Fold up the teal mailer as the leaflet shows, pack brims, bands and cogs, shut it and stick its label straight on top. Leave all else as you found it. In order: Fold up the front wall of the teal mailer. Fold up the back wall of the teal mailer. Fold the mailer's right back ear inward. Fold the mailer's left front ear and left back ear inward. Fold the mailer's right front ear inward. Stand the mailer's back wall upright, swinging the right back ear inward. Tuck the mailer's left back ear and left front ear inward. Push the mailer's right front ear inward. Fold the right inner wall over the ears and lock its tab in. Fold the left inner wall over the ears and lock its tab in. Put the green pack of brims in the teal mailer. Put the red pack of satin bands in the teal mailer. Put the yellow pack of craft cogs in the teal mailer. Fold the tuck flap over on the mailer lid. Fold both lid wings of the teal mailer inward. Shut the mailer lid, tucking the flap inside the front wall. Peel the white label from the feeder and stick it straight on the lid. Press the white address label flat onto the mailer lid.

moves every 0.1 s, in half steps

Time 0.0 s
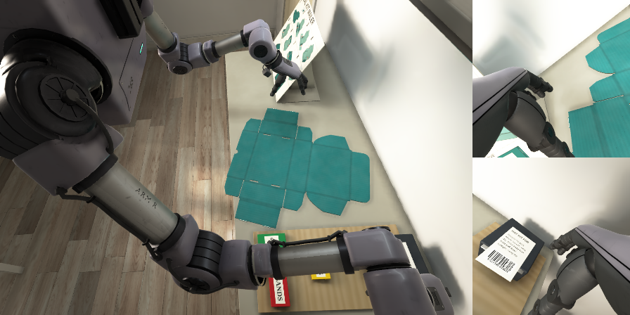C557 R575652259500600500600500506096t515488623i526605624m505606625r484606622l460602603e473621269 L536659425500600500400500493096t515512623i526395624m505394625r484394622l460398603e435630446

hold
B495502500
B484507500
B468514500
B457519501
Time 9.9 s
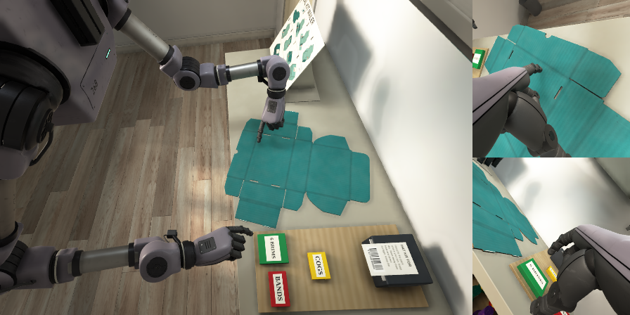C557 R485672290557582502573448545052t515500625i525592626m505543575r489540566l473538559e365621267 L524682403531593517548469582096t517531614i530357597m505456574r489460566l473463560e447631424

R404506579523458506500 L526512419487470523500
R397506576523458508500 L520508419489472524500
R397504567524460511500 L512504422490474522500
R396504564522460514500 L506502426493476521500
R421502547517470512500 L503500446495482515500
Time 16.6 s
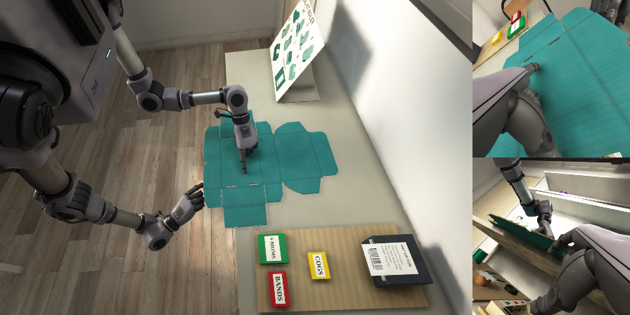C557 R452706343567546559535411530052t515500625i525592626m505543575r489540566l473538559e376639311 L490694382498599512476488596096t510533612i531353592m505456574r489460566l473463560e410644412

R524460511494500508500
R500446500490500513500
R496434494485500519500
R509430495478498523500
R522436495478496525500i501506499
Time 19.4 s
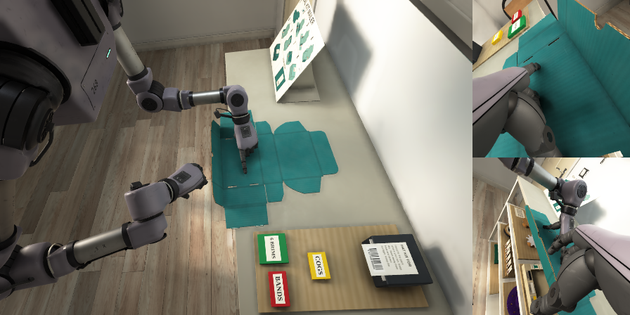C557 R452667335512598517553479582053t515500625i525593626m505543575r489540566l473538559e368620265 L490694382498599512476488596096t511533612i531353592m505456574r489460566l473463560e410644412

hold
R498500499
R496500498
hold
R506492483500498500500t500502500i500499500 L485508504504500502500
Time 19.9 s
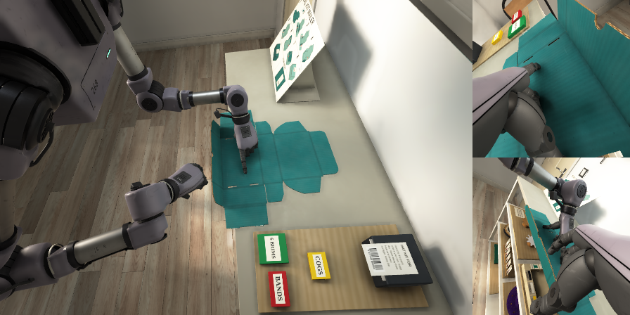C557 R453667334512598517553479582053t515500625i525593626m505543575r489540566l473538559e368620265 L490694382498599512476488596096t511533612i531353592m505456574r489460566l473463560e410644412

R525474456503496499500t500506500i500495500 L485484504504502502500
R553470447507490494500t499509500i499492500 L483474503503510497500t503498502i499505507
R578488463515482487500t500511500i499490500 L481478507507522490500t500500501i499505506
R592506487521476483500t500510500i499490500 L476490513509530484500t499502499i500500499
R592512496522474481500t500501500i500499500 L476494513509532484500i500498497
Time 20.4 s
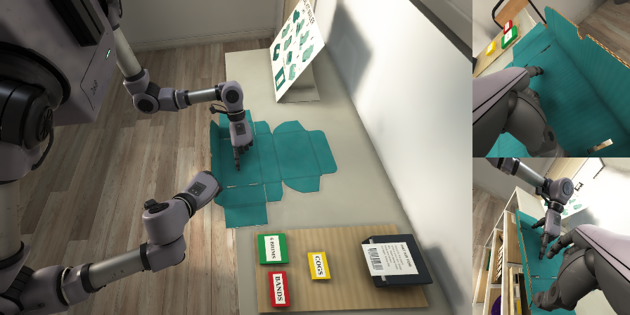C557 R467663326515595528541468585035t515512625i524582626m505543575r489540566l473538559e382621256 L486690384505599516488485598096t516524618i530360601m505456574r489460566l473463560e406644411

R563506496515484487500t500497500i500500499 L485496504507522490500
Rt500499500i500498500
Rt500502500i500495500
Rt500503500
Rt500504500
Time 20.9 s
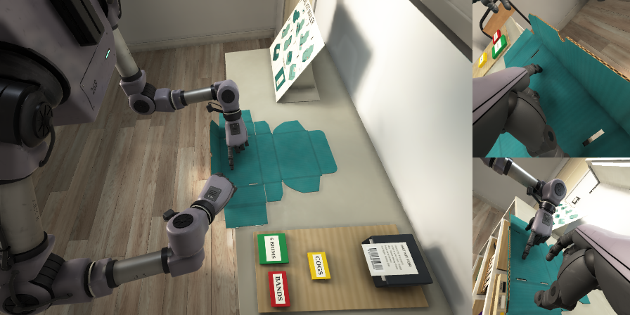C557 R475664326518592536533460586033t515513625i523578626m505543575r489540566l473538559e387627261 L484689385511598518497483598096t515528616i530357597m505456574r489460566l473463560e404644410

R504500500500500500500t500511499i499488498m500500498r500500499l500500499 L500500500
R512500499501496498500t500500499i500499500m500500499l500499500 L497500501501504498500
R529502498504492495500t500500499 L494498504502510496500
R560508494511484490500t500497500m500500501l500500501 L486496507504520491500
R587518492518478484500r500500501 L482498510506524487500
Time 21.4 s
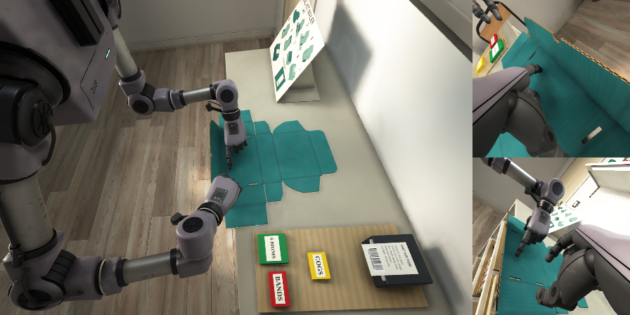C557 R481665326519590540526456586028t515516624i523576626m505543574r489540566l473537559e393630264 L483689385516597518503481598096t515528616i530357597m505456574r489460566l473463560e402644410

R604528488522474481500i500501500 L489506506504518491500
R607536488522472481500 L497514503
R610540487521474483500 L502516501
R602546489518478484500 L502518501
R589562497511484490500 L500520500i500502503
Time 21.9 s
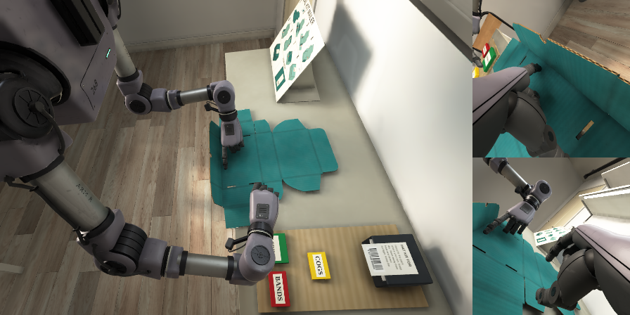C557 R509673324521576562499437578029t515516624i523577626m505543574r489540566l473538560e426637280 L482691386521596518510480597096t515528616i531355595m505456574r489460566l473463560e400644411

R568566505505492494500 L498520499i500504505
R535542505501498498500 L498514499i499506507
R509518500 Lt500504497i499508509
Li499509509
R498502499497500501500 Lt500503498i499509509
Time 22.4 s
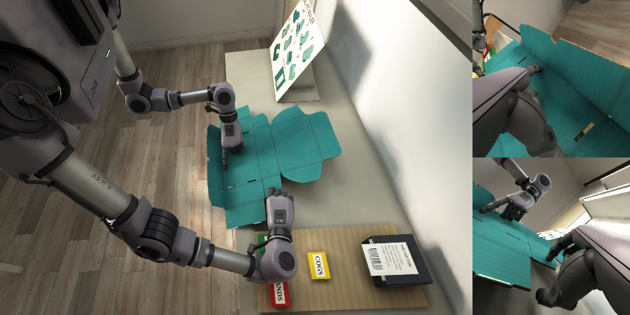C557 R518681325520574565494435576029t515516624i523577626m505543574r489540566l473538560e442634286 L482692386521597516511482598096t515532613i530357597m505456574r489460566l473463560e400644411

Lt499500500
Lt500498501
Lt500497502
hold
hold
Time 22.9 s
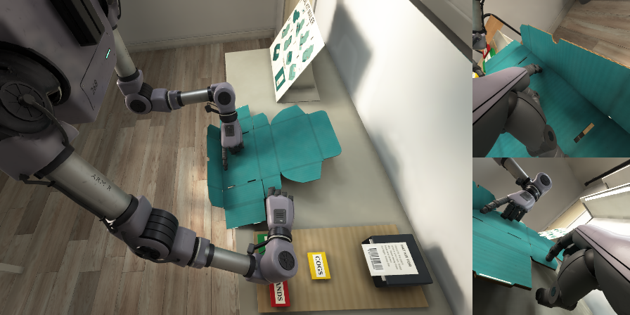C557 R518682325520574564494436576029t515516624i523577626m505543574r489540566l473538560e441634286 L482692386521597516511482598096t515532613i530357597m505456574r489460566l473463560e400644411

R501500498
hold
hold
hold
R497490525
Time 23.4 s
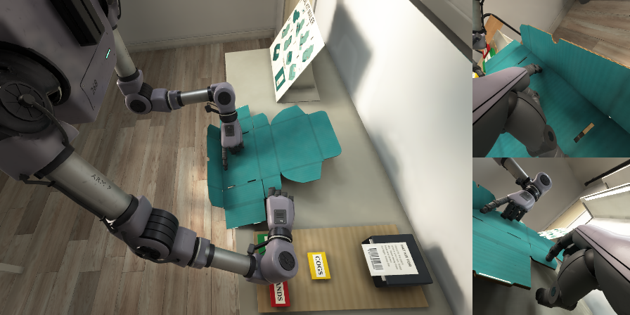C557 R518681325520574564494436576029t515516624i523577626m505543574r489540566l473538560e442634286 L482692386521597516511482598096t515532613i530357597m505456574r489460566l473463560e400644411

R494482548500498500500
R492486560
R496494551
R498500534
hold
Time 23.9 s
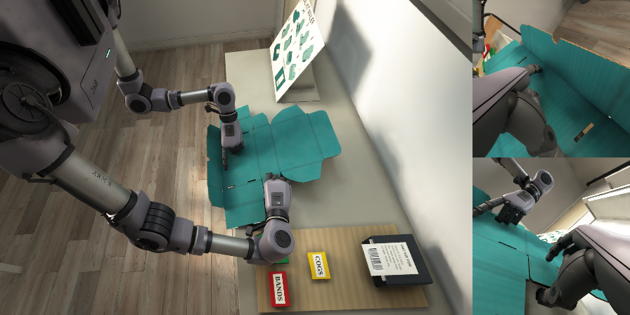C557 R516679337519574564493436576029t515516624i523577626m505543574r489540566l473538560e438637291 L482692386521597516511482598096t515532613i530357597m505456574r489460566l473463560e400644411

hold
hold
R500506500t500502500i500498500 L502512505493498501500t500498501i500499500
R500514500t500503500i500496499r500500499 L502514505483498503500t500497502
R499518502t500510499i499490498m500500498r500500498l500500498 L502512505487498505500
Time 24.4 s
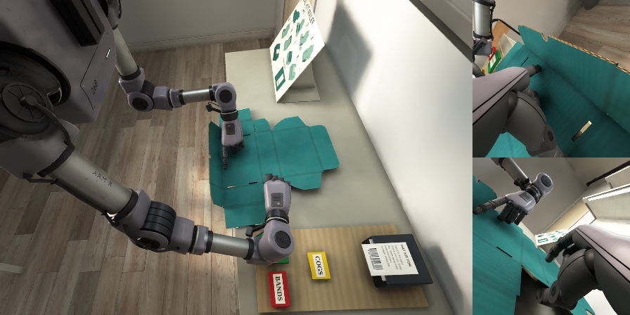C557 R517681337519574564493436576026t515517624i523574625m505543574r489540566l473538560e439637292 L482693386519598508511490599096t513531613i531355595m505456574r489460566l473463560e401645415

R498516499t501516498i499485497m500500497r500500497l500500497 L499510502495498502500i500500499
R499510497t500500501i500502501m500500501r500500501l500500501 Lt501497502i501497496
Rt501494501m500500502l500500501 Li500496494
Rt500491501
Rt500495500 Lt501499501i500501501
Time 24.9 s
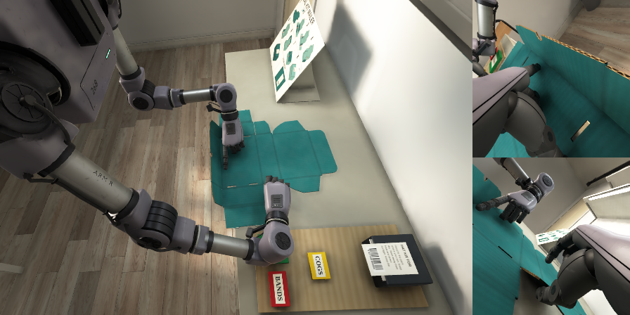C557 R516683337519574564493436576026t515517625i523573626m505543574r489540566l473538559e440637292 L482693386519598508510490599096t513532613i531352592m505456574r489460566l473463560e401645416

Ri500501500 Lt501498502i500500499
L498494499i500498498
Rt500501500 L498474499t501497501i501496494
L505470498499494506500t500499500i500497495
Rt500502500 L518482499502484514500t500502499i500503504
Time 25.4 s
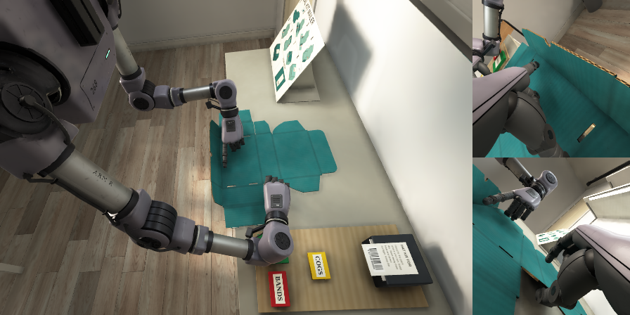C557 R516683337519574564493436576028t515516625i523574626m505543574r489540566l473538559e440637292 L482689386516598509508490599096t514528615i531350588m505456574r489460566l473463560e402645415

L527500499503476521500t499502499i499506508
Rt500502500 L519504498503482517500i499506508
L507502499501492507500
Rt500502500
Rt500502499
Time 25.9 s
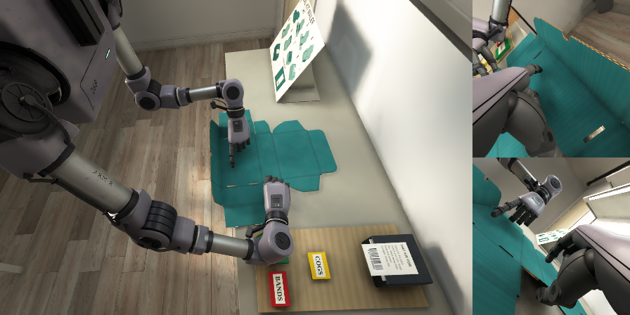C557 R516683337519574564493436576025t515518625i523574626m505543574r489540566l473538559e440637292 L485689386506599512498489599096t513530614i530357597m505456574r489460566l473463560e408644415

hold
L503500499501498503500
L510504498503490508500
L516508499503486512500
L512518499500490509500
L503526499
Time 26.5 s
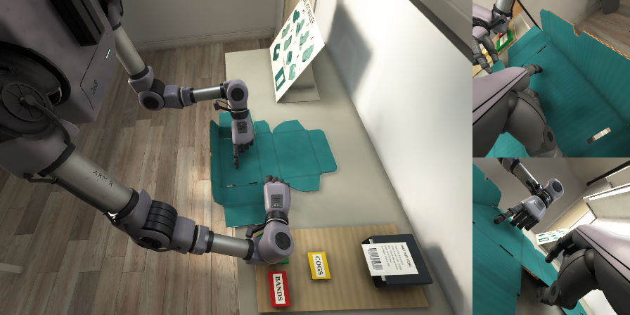C557 R517683337520574564493436576025t515519624i523574626m505543574r489540566l473538559e440637292 L487691386499599513492487599096t513530614i530357597m505456574r489460566l473463560e411644415

Rt500500501 L498532499
L499528502
L497524501i499503504
Li499506507
Lt500496503i499510511
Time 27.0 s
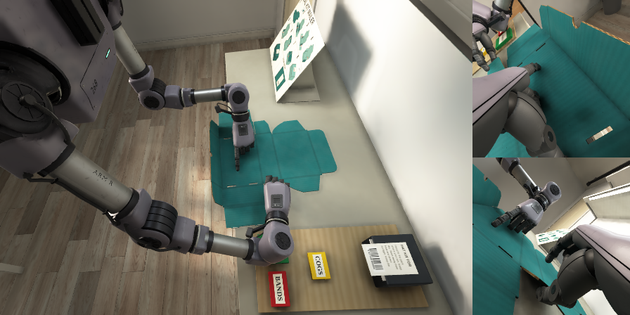C557 R517683337519574564493436576025t515518625i523574626m505543574r489540566l473538559e440636292 L487694385499599511492489599096t514533612i531354594m505456574r489460566l473463560e411644415

Lt500495503
R499498497t500501500i500497500 Lt500494504i499510511
R499496493i500494500 Li499510511
R498494490
R497494492i500494500
Ri500494500
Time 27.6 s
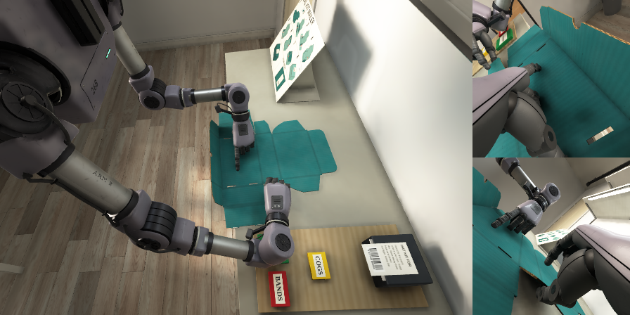C557 R516682335519574564493436576022t515519625i522568626m505543574r489540566l473538559e439636291 L487694385499599511492489599096t514533612i531355594m505456574r489460566l473463560e411644415

Ri500494500
Ri500494500
Ri500494500
Ri500494500
Ri500494500
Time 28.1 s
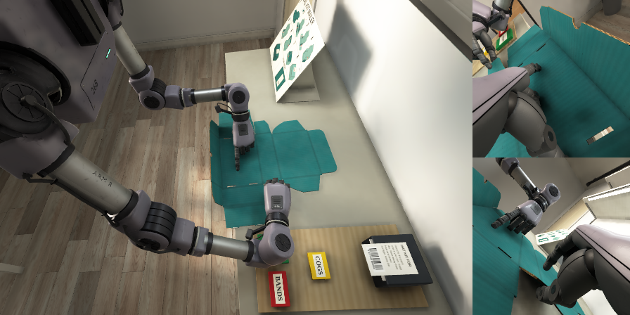C557 R516682335519574564493436576017t515519625i521558626m505543574r489540566l473538559e439637291 L487694385499599511492489599096t514533612i531355594m505456574r489460566l473463560e412644415

Ri500493500
Ri500493499
Rt500510499i499493497m500500499r500500499
Rt501521496i499485492m500500497r500500497l500500498
Rt502532490i498478485
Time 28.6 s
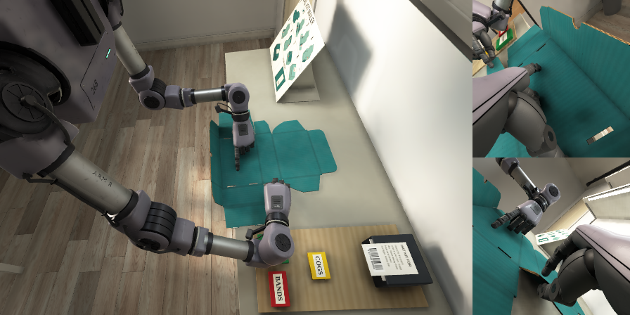C557 R516682335519574564493436576002t515527624i520545623m505543573r489540565l473538559e439637291 L487694385499599511492489599096t514533612i531355594m505456574r489460566l473463560e412644415

Rt503531488i498478484m500500497r500500497l500500497
Rt503527489m500500497r500500497
R497500501t504528488i498477485m500500497r500500497l500500498
R496492509488498497500t504529488i498476486m500500497r500500497l500500498
R492482518474496495500t504528488i498476485m500500497r500500497l500500498
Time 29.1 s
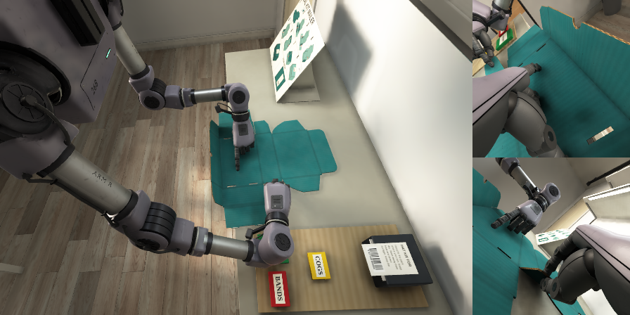C557 R516681336520576562493438578000t515531623i520543622m505544568r489540560l473538555e438637291 L487694385499599511492489599096t514533612i531355594m505456574r489460566l473463560e411644415

R487476527467496491500
R485478528466496489500t504530487i498476483m500500497r500501498l500501498
R481480527466494487500
R477484522468494488500
R465490519473492483500m500501498r500501498l500501499
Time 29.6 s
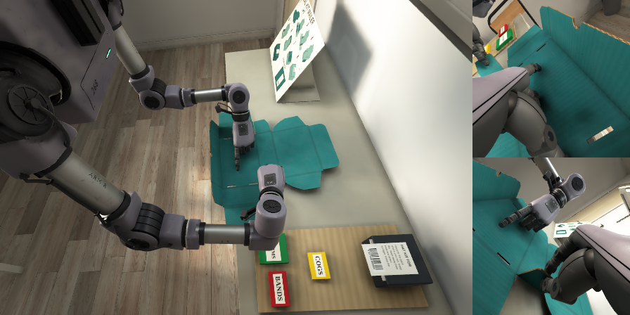C557 R513676341526589538485465592000t514531623i520543622m505544565r488541557l473539552e430640292 L488694385499599511493489599096t515533613i531355594m505456574r489460566l473463560e412644415

R451492515474490479500
R439502509479490475500
R437514504483492475500i498475482r500501500l500501499 L494520504504498500500
R453514501492494483500
R476510500498496495500
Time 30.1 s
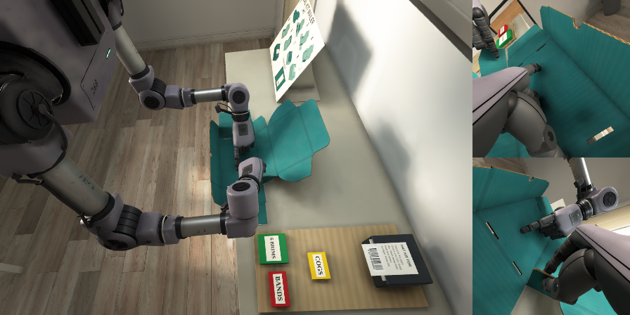C557 R502676343543587525474485596000t513532623i520543623m505545563r488543556l472540551e415643293 L487694385499599511493489599096t514533613i531355594m505456574r489460566l473463560e411644415

hold
Rt507528488i498474482
R491508500498498504500
R478520505488504508500
R462534511477512511500
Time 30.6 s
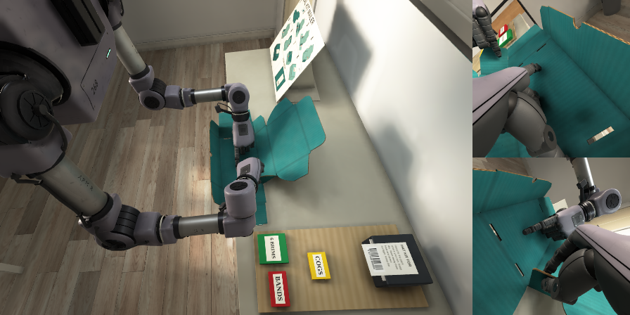C557 R501677343543588522475488596000t513532623i520543623m505545563r488543556l472540551e414643293 L487694385499599511493489599096t515533613i531355594m505456574r489460566l473463560e411644415

R457544518481522513500
R464544521488532512500
R477534520501538507500
R488522521509538504500
R493516521514536504500
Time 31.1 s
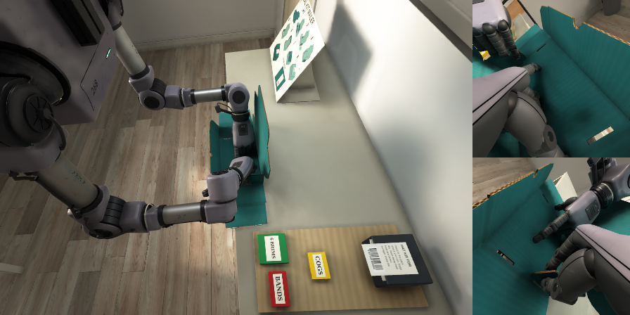C557 R495684347540591504503494600000t514532623i520543623m505545563r488543556l472540551e401644301 L487694385499599511493489599096t514533613i531355594m505456574r489460566l473463560e411644415

R494512522516536503500
R496512518517536501500i498474481
R498512519520536500500
R498510519521536498500
R499510517521536498500
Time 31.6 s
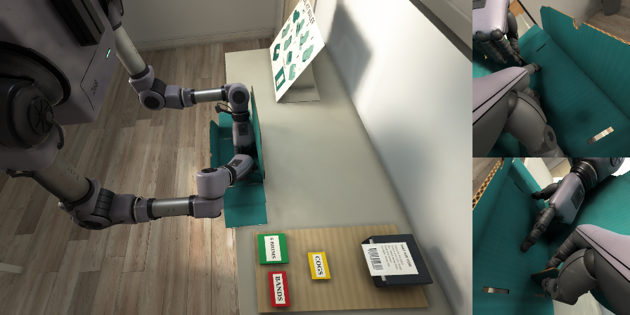C557 R495684351543590504534480592000t513532623i520543623m505545563r488543556l472540551e392643307 L487694385499599511493489599096t514533613i531355595m505456574r489460566l473463560e411644415

R501512518521534498500t508527489i498473481
R501512518521534498500
R498512514513522500500
hold
R492512507503500503500t510526489i498472479
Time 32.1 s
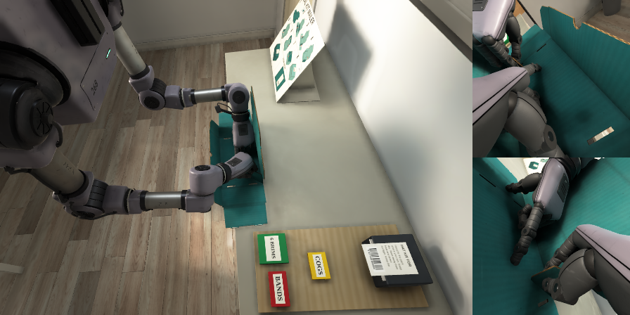C557 R497684353546589505553468579000t512533622i520543623m505545563r488543556l472540551e387642314 L487694385499599511493489599096t514533612i531355595m505456574r489460566l473463560e411644415

hold
hold
R492514507
R490518507
R488522508
R488526508
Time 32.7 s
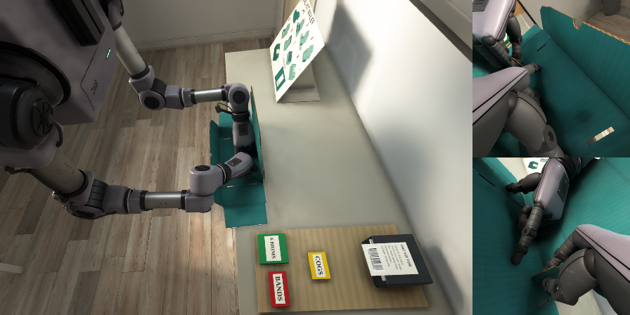C557 R497685353546588505553468578000t512532622i520543623m505545563r488543556l472540551e386642314 L487694385499599511493489599096t515533612i531355595m505456574r489460566l473463560e411644415

R485528509t506528489i498475483
hold
R488526508
hold
R490524507
L495518506t500481510i498513514l500499499
R490528507 L493488506t500475512i494551531
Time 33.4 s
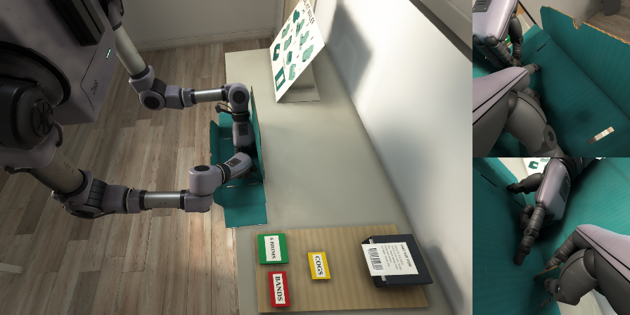C557 R496685354546588505553468578000t509534622i520544623m505545563r488543556l472540551e386642314 L487694385499599511493489599096t515532613i531355595m505456574r489460566l473463560e411644415

R488530508 L488450508t500472512i494555531
L475424521503492499500t501476507i495552524
L460416543498488499500i497531507
R488532508 L447426553492484498500t500492500i499512501
L436442563490480498500t500492500i500504500
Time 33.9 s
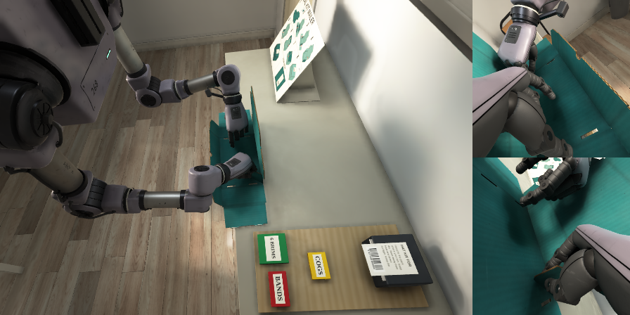C557 R496685354547588505553468578000t509534621i520544623m505545562r488543556l472540551e385642314 L481676391500600508485492599050t515501624i524414626m505456574r489460566l473462559e405645422

L424472571488476497500t500490500i500503500
L416494578484474497500t500495500i500506499
L408506581482474496500t500482499i498520497m500500497r500500498l500500498
L405508582482474496500t499500500i500499500m500501500r500501500l500501500
L409508579482474496500t500501500i500496501m500500501r500500501l500500501
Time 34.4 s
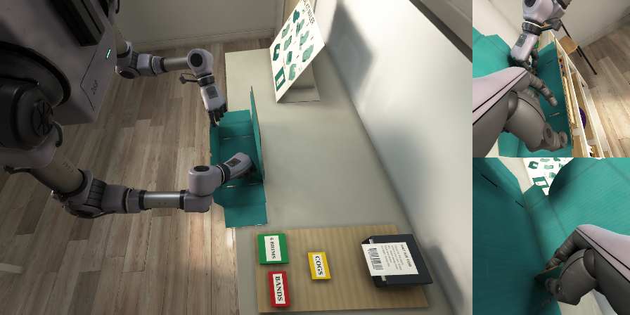C557 R496685354547588505553467578000t509534621i520544623m505546562r488543556l472540551e385642314 L461673409504600495464506593028t515485624i523428625m505456573r489460565l473462558e378634457

L415514575484474497500t500505500i501490501r500500501
L446544555490482498500i500496500
L488574525
L525556507
L543508507
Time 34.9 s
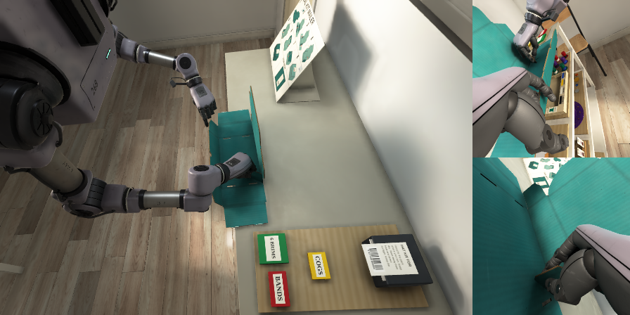C557 R496685354547588505553468578000t508535621i520544623m505546562r488543556l472540551e385642315 L453684419506599487452514587038t515489624i524418626m505456575r489460566l473462560e366623467

L557478506
R491532505 L561474497
L557478482500500500500
L553482467
L536486450
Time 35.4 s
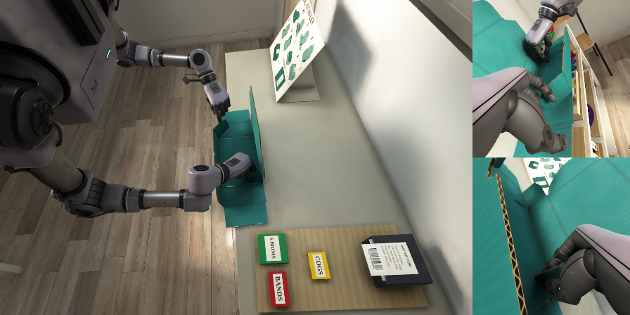C557 R496685354547588505553468578000t508535621i520544623m505546562r488543556l472540551e385642315 L468679416506599488453514587037t515489624i524418626m505456575r489460566l473462560e379632461

L519488439i500498500
L497492435
L482496443
L484498492
L495498548i500498500
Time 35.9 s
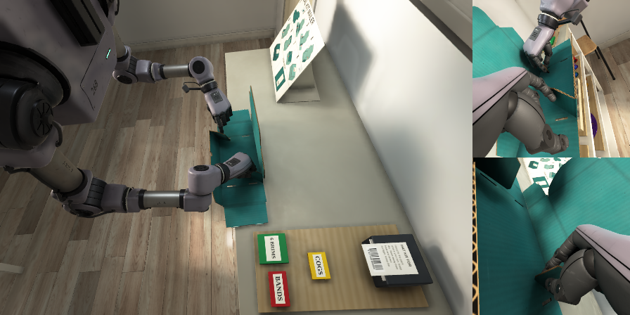C557 R496685354547588505553468578000t508535621i520545623m505546562r488543556l472540551e385642315 L468677403507599488453514587038t515490624i524417626m505456575r489460566l473462560e380638449

L500502581
L499510579
L525514571500504500500i500501500
L561514563500506500500
L586510557500508500500
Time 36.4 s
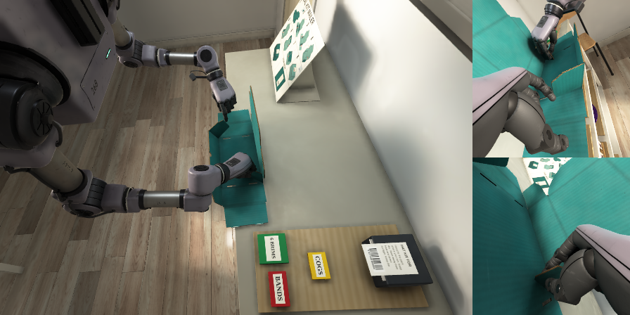C557 R496685354547588505553468578000t508535621i520544623m505546562r488543556l472540551e385642315 L474679422506599487455514588038t515490624i524417626m505456575r489460566l473462560e386632464

L590510557500508500500
L591508546
L593506532503504499500
L595504513503502499500
L592502496
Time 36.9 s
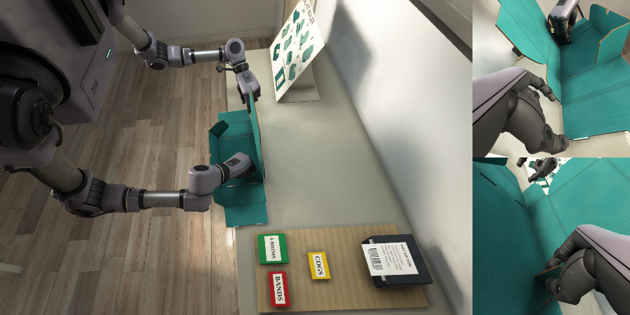C557 R496685354547588505553468578000t508535621i520544623m505546562r488543556l472540551e385642315 L499680432506599487459515590038t515490624i524417626m505456575r489460566l473462560e411635460

L561500468
L520500447502498501500
L475502458502494501500
R489534504 L451502482501488498500
L436502495501484498500
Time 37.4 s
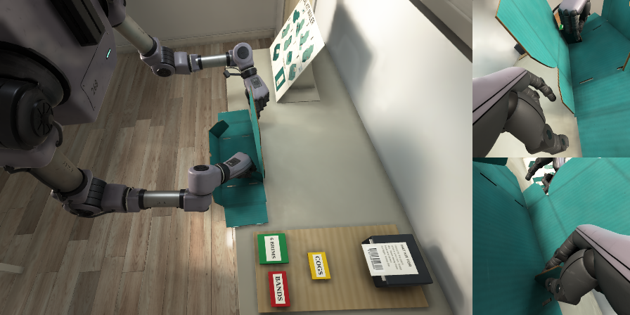C557 R496685354547588505553467578000t508535621i520544623m505546562r488543556l472540551e385642315 L503680423506599488455514588038t515490624i524417626m505456575r489460566l473462560e413637454

L435502488499484497500
L438502476497482497500
L443502467498478495500
L453504459497478492500
L463504456498480490500
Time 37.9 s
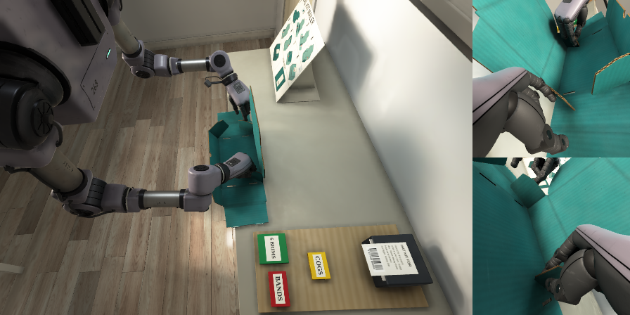C557 R496685354547588505553468578000t508535621i520544623m505546562r488543556l472540551e385642315 L490681417513598489441517579036t515490624i523421626m505456575r489460566l473462560e393638453

L475504469498488495500
Li501492500
Li501488500
Li501486500
Li501485500
Li502483500
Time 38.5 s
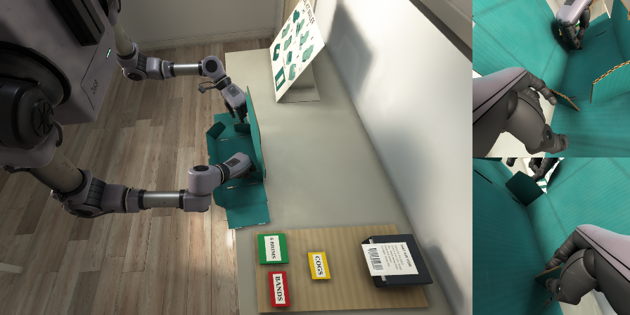C557 R496685354547588505553467578000t508535621i520544623m505546562r488543556l472540551e385642314 L487681413517598488437520575034t515489624i523425626m505456575r489460566l473462560e388638451

Li502482499
Li502481499
Li502482499
R491532505 Li502482498
R496524505
